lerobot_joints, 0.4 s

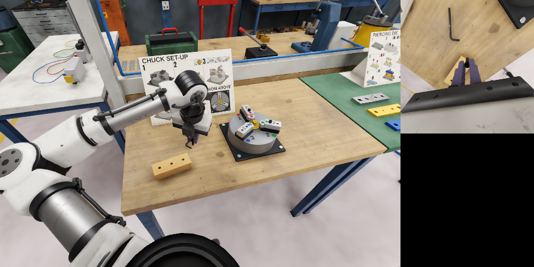R joints -50 93 77 125 -91 -95 -44, 650 -93 130, 16 -3 -99, -52 -85 -6, 11. Torso joints 634. Base. Head -14 46. Camera 248 -19 576, 68 -17 -72, -24 -97 0
{"j1.pos": -49.6, "j2.pos": 92.7, "j3.pos": 77.2, "j4.pos": 125.4, "j5.pos": -90.9, "j6.pos": -95.1, "j7.pos": -44.0, "grip.pos": 10, "t1.pos": 633.7, "forward.pos": 0.0, "left.pos": 0.0, "turn_left.pos": 0.0, "pan.pos": -13.9, "tilt.pos": 45.9}

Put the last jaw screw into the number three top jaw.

{"j1.pos": -41.5, "j2.pos": 93.3, "j3.pos": 75.0, "j4.pos": 125.2, "j5.pos": -84.1, "j6.pos": -91.9, "j7.pos": -89.7, "grip.pos": 0, "t1.pos": 635.7, "forward.pos": 0.0, "left.pos": 0.2, "turn_left.pos": 0.0, "pan.pos": -13.9, "tilt.pos": 45.9}
